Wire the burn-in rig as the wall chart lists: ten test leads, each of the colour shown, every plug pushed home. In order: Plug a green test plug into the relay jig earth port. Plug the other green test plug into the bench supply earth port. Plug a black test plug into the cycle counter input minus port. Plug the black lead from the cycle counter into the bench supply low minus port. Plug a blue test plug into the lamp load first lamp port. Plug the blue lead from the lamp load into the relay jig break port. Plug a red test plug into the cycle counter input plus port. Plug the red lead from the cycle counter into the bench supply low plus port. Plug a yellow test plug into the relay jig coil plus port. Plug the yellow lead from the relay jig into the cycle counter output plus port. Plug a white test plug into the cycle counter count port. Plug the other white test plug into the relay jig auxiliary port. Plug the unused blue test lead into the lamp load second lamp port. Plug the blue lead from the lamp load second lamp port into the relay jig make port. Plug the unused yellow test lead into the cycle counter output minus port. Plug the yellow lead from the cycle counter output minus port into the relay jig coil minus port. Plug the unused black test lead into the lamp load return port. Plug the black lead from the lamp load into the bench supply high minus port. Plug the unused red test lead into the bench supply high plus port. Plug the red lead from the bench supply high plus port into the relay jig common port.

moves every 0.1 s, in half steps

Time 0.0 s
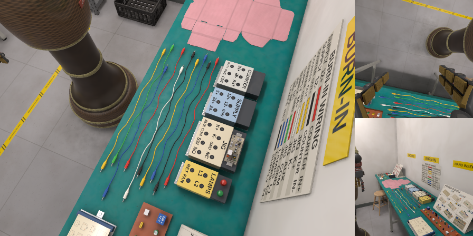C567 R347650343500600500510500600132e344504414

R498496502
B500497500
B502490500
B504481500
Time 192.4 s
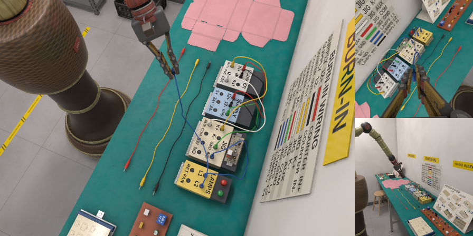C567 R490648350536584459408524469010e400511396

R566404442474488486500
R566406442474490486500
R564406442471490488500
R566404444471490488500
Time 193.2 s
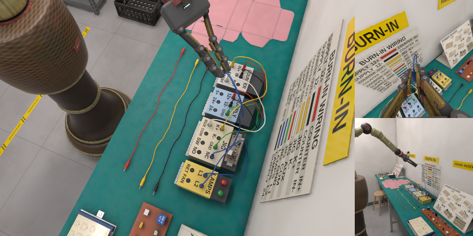C567 R521612326556555438419521445010e399513394

R602476449472488486500
R609492452472488486500
R611498452472488484500
R599514456472488484500
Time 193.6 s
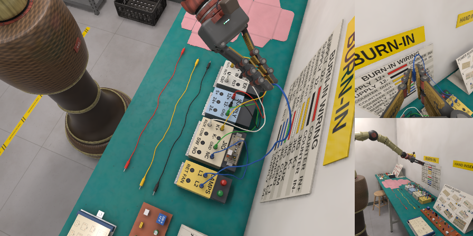C567 R546611315565537434425516436010e412529389

R580532462474490486500
R553560469475492489500
R531586476477494491500
R515610482481496491500
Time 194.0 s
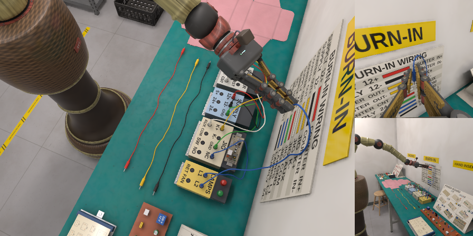C567 R557625308570521432429509430010e423552384

R506622483483498494500
R500626484483498494500
R498628486483498494500
R486620484484498496500
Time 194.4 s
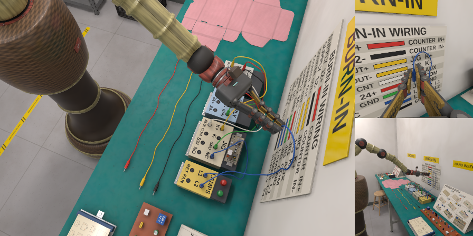C567 R559654304571508430430503429010e430583380

R470610480486498496500
R443590476490500497500
R419576475
R400554481498500500500
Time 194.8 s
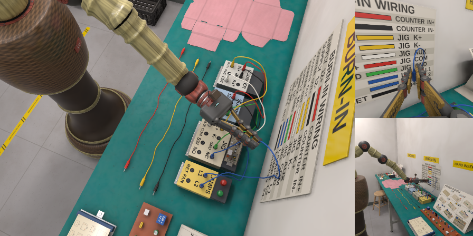C567 R546669299572504430430501428010e428593377

R388538489
R383524503
R381516517
R383514527
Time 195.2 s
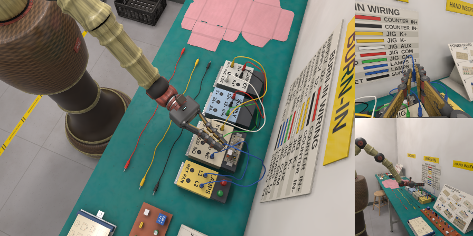C567 R521675301572504431431500428010e418587375

R391516532
R410532526
R433552519
R462570511
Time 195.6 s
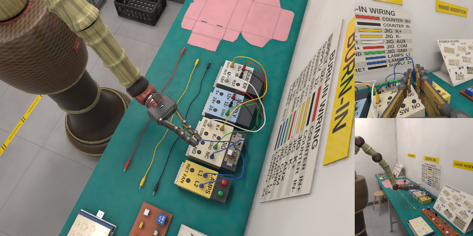C567 R504683306572503431430500428010e412587376

R490576503
R508564497
R517544496
R515520496
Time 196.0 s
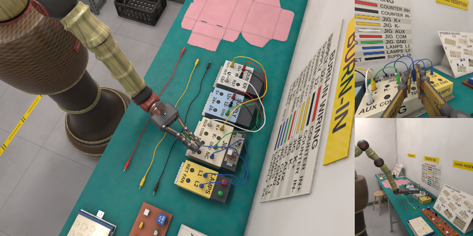C567 R507696305572503430430500428010e415600374

R510506497
R506500499
Re497512504
hold
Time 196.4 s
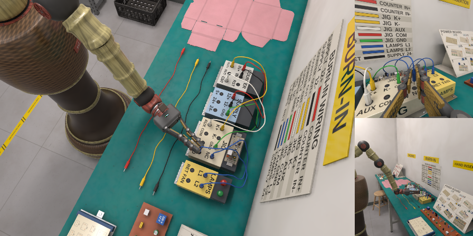C567 R508697304572503430430500428010e415602374

hold
R497502504498500500500
R497510504496500499500
R496512503496500499500
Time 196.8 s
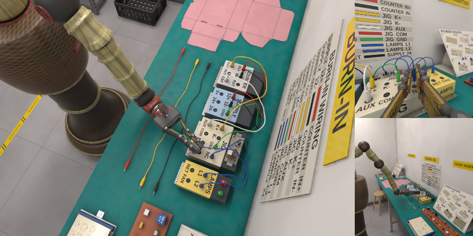C567 R508699304572502430430499428010e415605375

R497506504
R498504502
R498504502500500502500
R497508504502500502500
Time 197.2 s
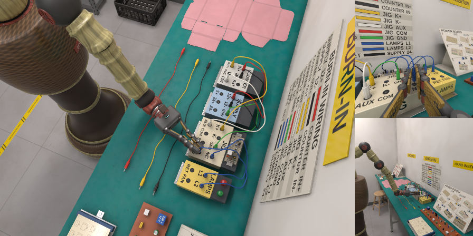C567 R508701304572502430430498428010e415607374

R495512505
R495516505502500502500
R493518505503500504500
R493516505
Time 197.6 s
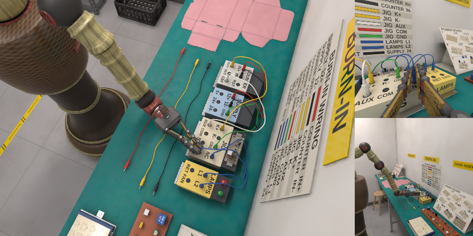C567 R508703304571503430430498429010e416608374

R493518507505500505500
R493520507
R493522507
R493510505502498502500
